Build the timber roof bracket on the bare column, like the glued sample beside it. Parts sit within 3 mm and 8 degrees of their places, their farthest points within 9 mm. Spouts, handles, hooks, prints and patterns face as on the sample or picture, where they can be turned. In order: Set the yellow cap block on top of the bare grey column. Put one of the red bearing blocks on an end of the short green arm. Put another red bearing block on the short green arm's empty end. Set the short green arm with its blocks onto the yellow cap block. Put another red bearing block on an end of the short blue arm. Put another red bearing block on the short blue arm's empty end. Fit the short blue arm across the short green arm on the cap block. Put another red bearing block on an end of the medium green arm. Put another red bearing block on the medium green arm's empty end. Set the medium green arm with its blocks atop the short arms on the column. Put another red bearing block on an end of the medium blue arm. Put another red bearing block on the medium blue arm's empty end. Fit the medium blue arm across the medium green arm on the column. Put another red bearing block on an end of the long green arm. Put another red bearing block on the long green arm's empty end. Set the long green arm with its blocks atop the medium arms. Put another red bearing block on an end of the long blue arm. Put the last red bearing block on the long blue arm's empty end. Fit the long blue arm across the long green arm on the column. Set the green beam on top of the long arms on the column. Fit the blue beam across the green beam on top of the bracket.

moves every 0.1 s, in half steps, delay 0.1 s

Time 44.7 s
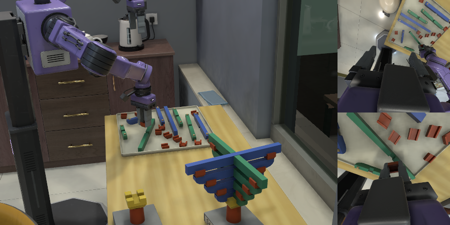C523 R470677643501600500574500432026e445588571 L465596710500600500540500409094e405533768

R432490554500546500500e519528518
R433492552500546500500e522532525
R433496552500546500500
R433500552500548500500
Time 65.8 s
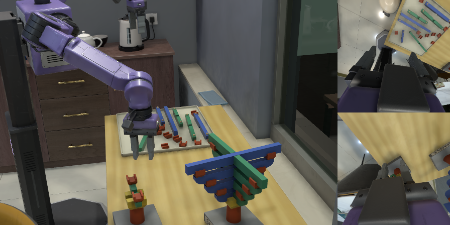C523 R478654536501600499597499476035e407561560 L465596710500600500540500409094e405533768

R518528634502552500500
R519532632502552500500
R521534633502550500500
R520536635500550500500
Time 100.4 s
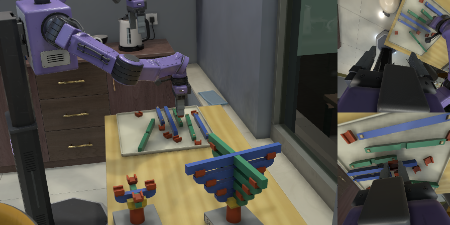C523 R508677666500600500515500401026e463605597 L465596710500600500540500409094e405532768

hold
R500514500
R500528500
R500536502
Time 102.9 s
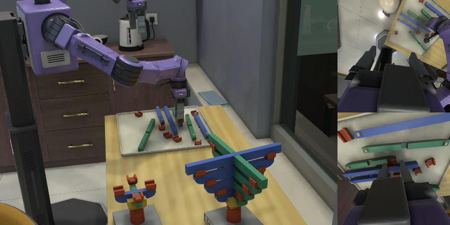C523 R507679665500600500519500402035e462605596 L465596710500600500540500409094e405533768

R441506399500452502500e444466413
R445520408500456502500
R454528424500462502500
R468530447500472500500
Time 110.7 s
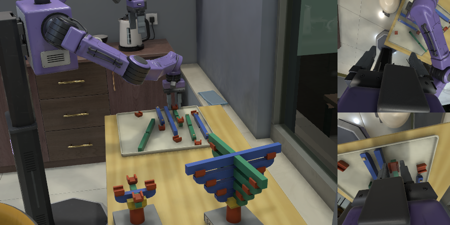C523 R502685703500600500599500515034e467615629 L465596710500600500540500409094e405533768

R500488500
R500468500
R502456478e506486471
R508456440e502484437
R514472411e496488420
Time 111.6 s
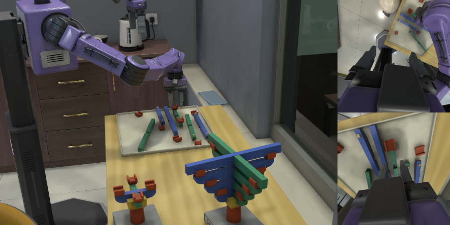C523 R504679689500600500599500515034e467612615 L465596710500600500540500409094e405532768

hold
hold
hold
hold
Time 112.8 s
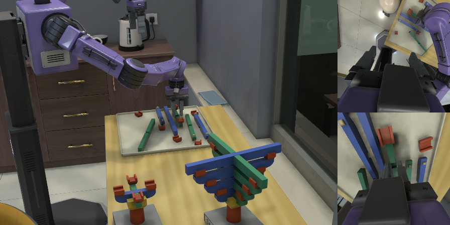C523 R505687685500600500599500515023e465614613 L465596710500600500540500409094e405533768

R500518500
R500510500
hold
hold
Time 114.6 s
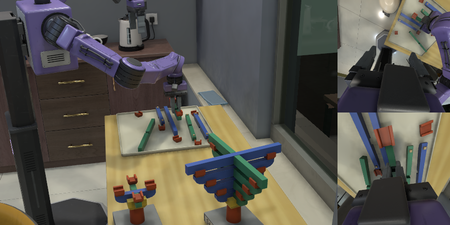C523 R503678675501600501599499515014e463609601 L465596710500600500540500409094e405533768

R475452360
R473458358
R473462358498496502500
R473464356
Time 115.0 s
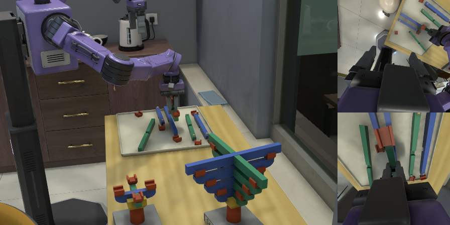C523 R500670653500600501599500516014e455599583 L465596710500600500540500409094e405533768

R473466356
R473468356500498500500
R473470356
R473470356500498500500
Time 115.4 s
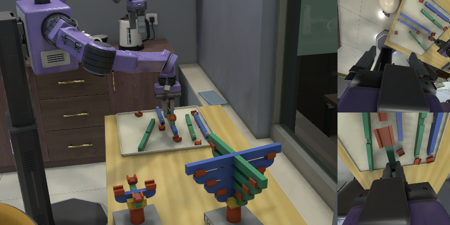C523 R496664630500600500598500518014e443585569 L465596710500600500540500409094e405533768

R473472356e413410464
R473472356500498500500e415412475
R473474356500498502500e423420485
R476476355500496500500
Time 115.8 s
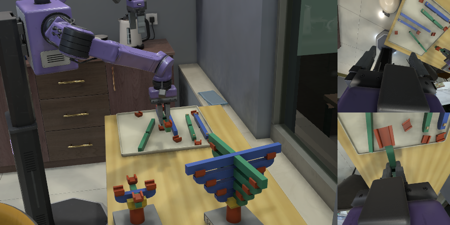C523 R491660605500600500598500519014e426567562 L465596710500600500540500409094e405533768

R475476356
R474478354
R473478356500498500500
R474478354
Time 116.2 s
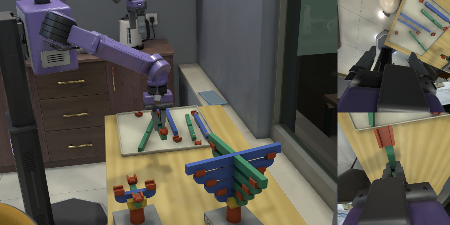C523 R487656585500600501598500520014e418561561 L465596710500600500540500409094e405532768

R474480354
R474482354498498500500
R474482354498496500500
R474484354
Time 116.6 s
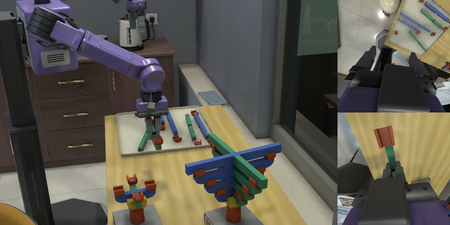C523 R483653561500600501598500521014e410558561 L465596710500600500540500409094e405532768

R474484354
R473486356500498500500
R473488356
R474490354500498500500
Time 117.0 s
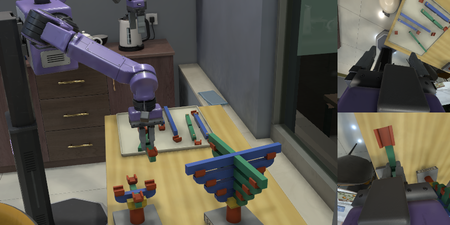C523 R479651538500600501597500523014e407560560 L465596710500600500540500409094e405532768

R472492354498498500500
R473494358498496500500
R476498373
R482502395
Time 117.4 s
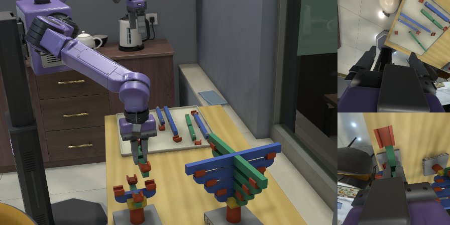C523 R475650515500600501597500524014e410566559 L465596710500600500540500409094e405532768

R488508424
R493510452
R495508475
hold
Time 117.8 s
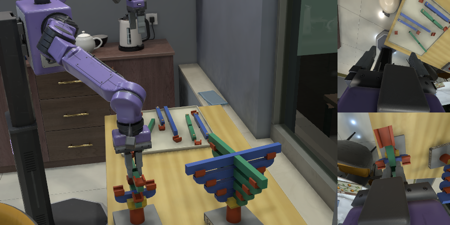C523 R472651501500600501597500525014e417572559 L465596710500600500540500409094e405532768

hold
hold
R500500500
hold
hold
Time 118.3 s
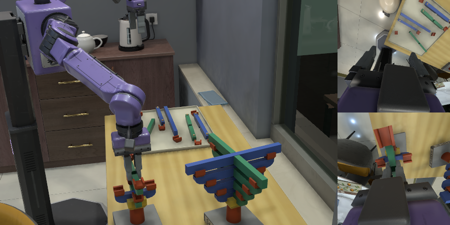C523 R472651499500600500597500525014e418573559 L465596710500600500540500409094e405532768

R500504500
R500510502500500502500
R500516502
R500520502
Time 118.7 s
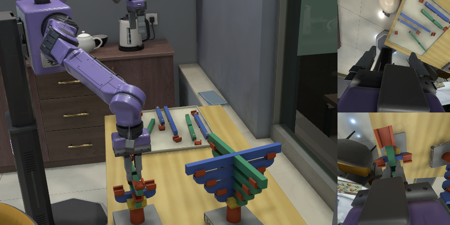C523 R472652499500600500597500525014e419573559 L465596710500600500540500409094e405532768

R500520500
R500520500
R500518500
R500514500
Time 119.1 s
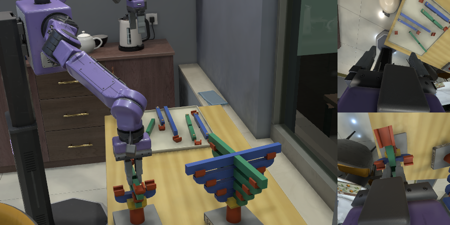C523 R472655499499600500597501525014e420575560 L465596710500600500540500409094e405532768

hold
R500504500
hold
hold
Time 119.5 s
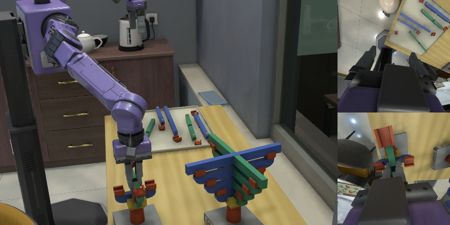C523 R472657499499600500597501525014e421575560 L465596710500600500540500409094e405532768

hold
R500502502500500500520
hold
hold
hold
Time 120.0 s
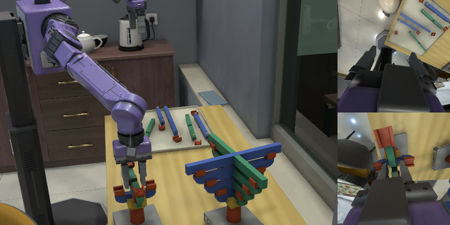C523 R472657499499600500597501525034e421575560 L465596710500600500540500409094e405532768

R500488502
R499466504
R502442523
R504422552e444442495
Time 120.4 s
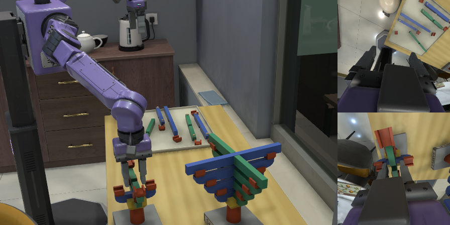C523 R472655500499600500597501525034e420575560 L465596710500600500540500409094e405532768

R507420587500502500500e429426500
R510434616e429422506
R512456635500504500500
R514478645
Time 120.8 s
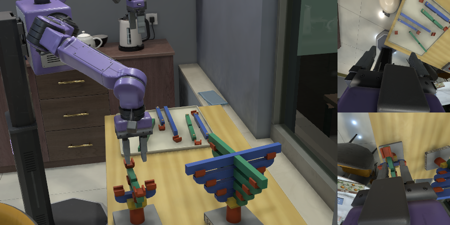C523 R473644513500600500597501524034e410565559 L465596710500600500540500409094e405532768

R515494650502504500500
R515506650502504500500
R513514651502504500500
R513518651502504500500
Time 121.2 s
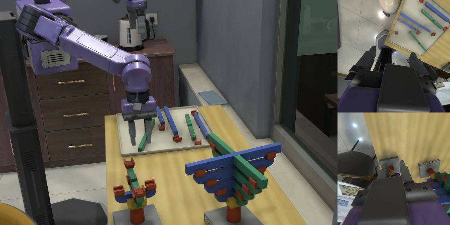C523 R476642536499600499598501522034e403556561 L465596710500600500540500409094e405532768

R511522649502504500500
R514526647502504500500
R512530647502504500500
R512532647502504500500
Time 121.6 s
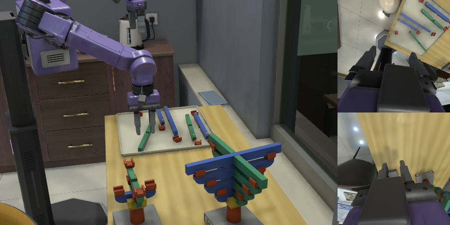C523 R478646559499600499598501520034e403553563 L465596710500600500540500409094e405532768

R512534645
R512536645502504500500
R512538643500504498500e563522500
R512540643500504498500
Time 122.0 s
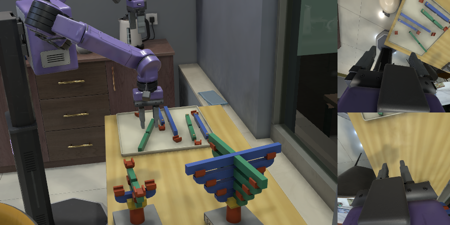C523 R480651582499600500598501518034e410554562 L465596710500600500540500409094e405532768

R512542643500504498500
R513542641
R513544641502504500500
R513544641502504500500
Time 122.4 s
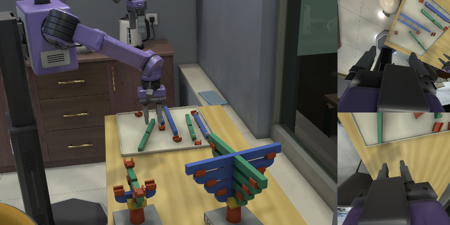C523 R482658605500600500599500516034e421560562 L465596710500600500540500409094e405533768

R515546642
R515548642500504498500
R513550639500504498500
R513552639500504498500
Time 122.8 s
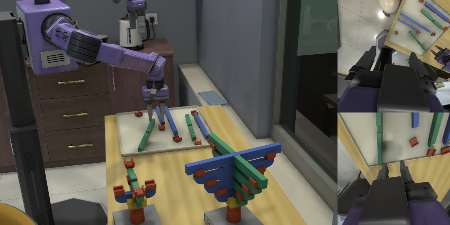C523 R485666627499600500599501514034e435576565 L465596710500600500540500409094e405533768

R514554637500504500500e574624570
R512558637500504500500e569620583
R510558626e557608585
R509554608500504498500e544588578
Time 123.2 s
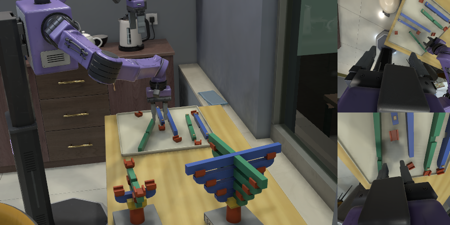C523 R487674648499600500599501512034e448596575 L465596710500600500540500409094e405532768

R506546583
R504536554
R502524531
hold
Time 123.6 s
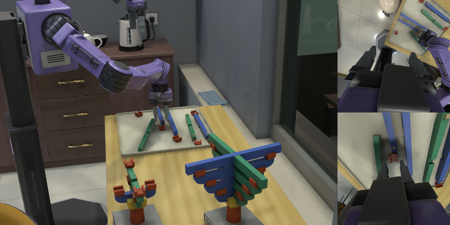C523 R488682661500600500599500510034e454608586 L465596710500600500540500409094e405533768

R501506506
hold
hold
hold
R498514500
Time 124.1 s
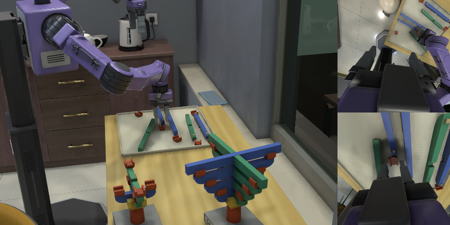C523 R488683663500600500599500510034e455609588 L465596710500600500540500409094e405533768

R498526498
R498540500
R500542500
R500536500
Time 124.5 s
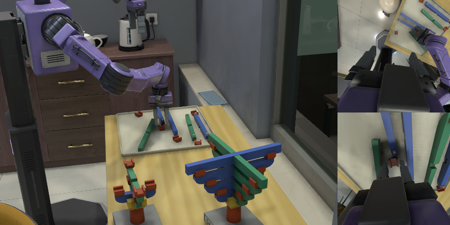C523 R488686662500600500599500510034e454610588 L465596710500600500540500409094e405533768

R500526500e495514505
R500516500e493512503
hold
hold
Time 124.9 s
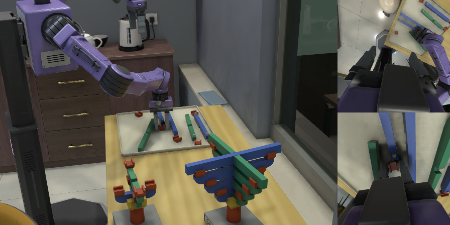C523 R488691662500600500599500510034e454612589 L465596710500600500540500409094e405533768

hold
hold
R498500500500500500466
hold
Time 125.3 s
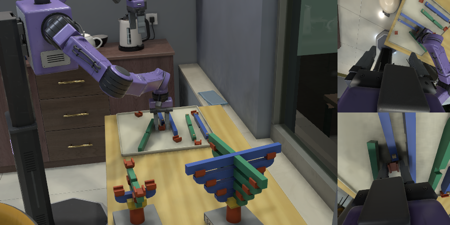C523 R488691663500600500599500510034e454613589 L465596710500600500540500409094e405533768

hold
R500500500
R500498500
R500486500
R500470502
R502448511500498500500
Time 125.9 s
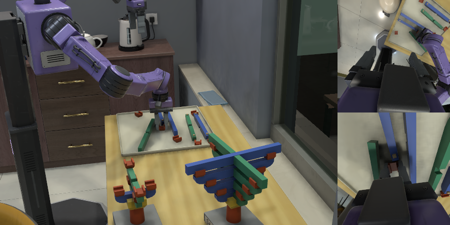C523 R488691662500600500599500510026e454613589 L465596710500600500540500409094e405533768

R504434523500496500500
R504436540500494500500
R504448552500492500500e520506533
R505470548
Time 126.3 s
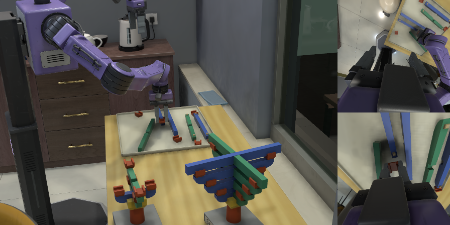C523 R488682665500600500599500512026e456610590 L465596710500600500540500409094e405533768

R503488537500494500500
R502498521
hold
hold
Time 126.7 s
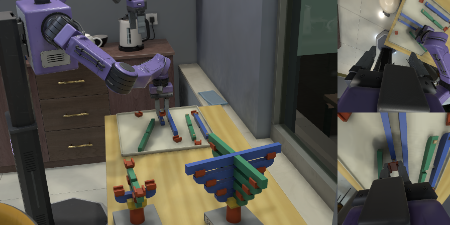C523 R489679672500600500599500515026e458612594 L465596710500600500540500409094e405532768

hold
hold
R500516500
R500528500
R500534500
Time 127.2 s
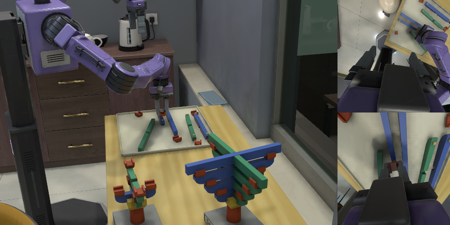C523 R489679672500600500599500516026e458612595 L465596710500600500540500409094e405532768

R500530500
R500524500
R500520502
R500518502
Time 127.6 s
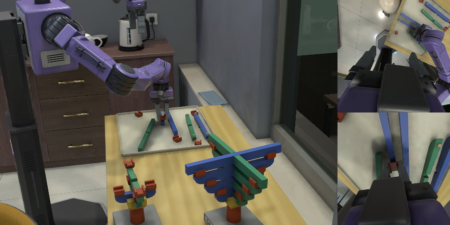C523 R489684672500600500599500516026e458613596 L465596710500600500540500409094e405532768

R499516504
R499508504
R498502502
R498500502
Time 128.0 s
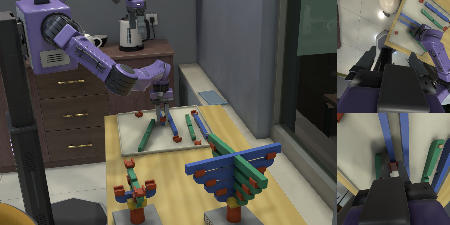C523 R489685672500600500599499515026e458614596 L465596710500600500540500409094e405532768

hold
hold
hold
R500500502500500502510
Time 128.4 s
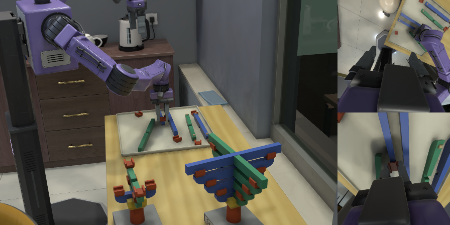C523 R489685673500600500599500515026e458614596 L465596710500600500540500409094e405532768

R500500500500500502509
R500496502e498506502
R498478502
R490458510500496500500
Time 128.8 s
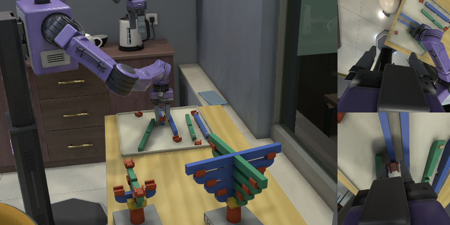C523 R489685673499600500599501515035e458614596 L465596710500600500540500409094e405532768

R469442533500486498500
R444442558500472500500e515500525
R422458583500462500500e517516548
R410478594500454500500e516528564
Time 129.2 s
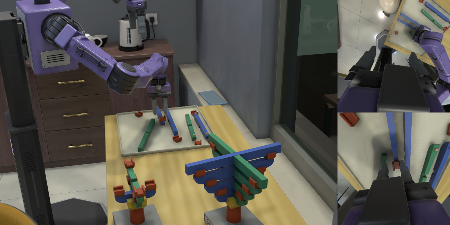C523 R485678677500600500598500521035e459613597 L465596710500600500540500409094e405533768

R405500599500452500500e513536578
R405516597500452500500e508540583
R418528586500458500500e501540578
R433534570500466500500e495536566
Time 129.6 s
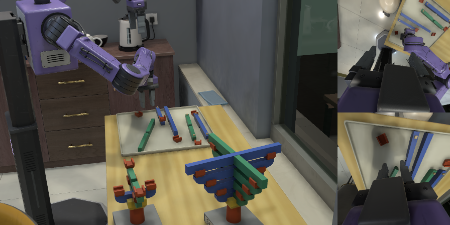C523 R471676692500600500589500545035e461618608 L465596710500600500540500409094e405533768

R454532548500478500500e491528545
R472528529500486500500
R485520513
hold
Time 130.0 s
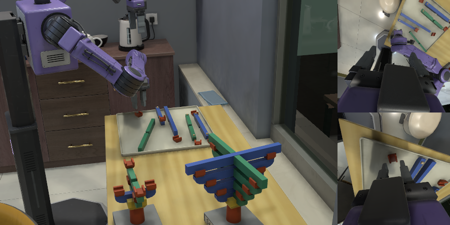C523 R462682701500600499581500559035e460623618 L465596710500600500540500409094e405532768

hold
hold
hold
R500514500
R500528500
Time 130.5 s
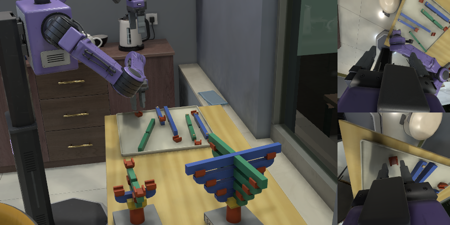C523 R461683702500600500580500559035e460623618 L465596710500600500540500409094e405532768

R498540500
R500544500e486518499
R498538500502500500500
R500528500
